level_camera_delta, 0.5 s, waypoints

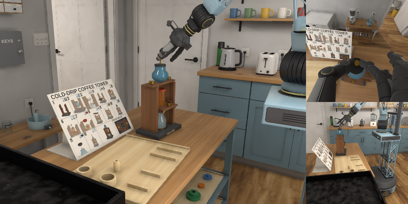R 46 157 1378, -64 69 33, 45 -1 89, 10, tips 0 -18 175, 30 95 176, 0 15 178, -30 94 176. Camera 1358, 0 28 96, 100 -1 0

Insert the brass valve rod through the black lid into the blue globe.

R500513501500500500490t500510496i500500500m500483493r500500500
